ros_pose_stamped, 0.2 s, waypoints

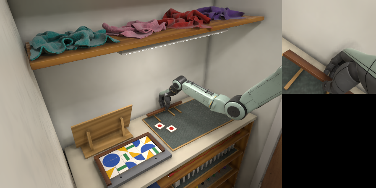R 749 174 65, 0 0 -100, 100 3 0, 16, tips 19 37 149, 31 72 150, 8 72 150, -14 49 71. Camera -152 783 769, 79 -38 -48, -46 -89 -6
pose: {position: {x: 0.7493, y: 0.1743, z: 0.0649}, orientation: {x: -0.696, y: -0.718, z: -0.002, w: 0.001}}
gripper: {position: 0.0158}
thumb: {thumb_x: 0.0194, thumb_y: 0.0371, thumb_z: 0.1487}
index: {index_x: 0.0311, index_y: 0.0717, index_z: 0.1503}
middle: {middle_x: 0.0084, middle_y: 0.0723, middle_z: 0.1499}
ring: {ring_x: -0.0135, ring_y: 0.0495, ring_z: 0.0708}

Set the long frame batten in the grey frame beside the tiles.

pose: {position: {x: 0.7208, y: 0.2061, z: 0.0798}, orientation: {x: -0.696, y: -0.718, z: -0.001, w: 0.001}}
gripper: {position: 0.0008}
thumb: {thumb_x: 0.0214, thumb_y: 0.0540, thumb_z: 0.1441}
index: {index_x: 0.0298, index_y: 0.0623, index_z: 0.1473}
middle: {middle_x: 0.0081, middle_y: 0.0638, middle_z: 0.1463}
ring: {ring_x: -0.0135, ring_y: 0.0504, ring_z: 0.0686}
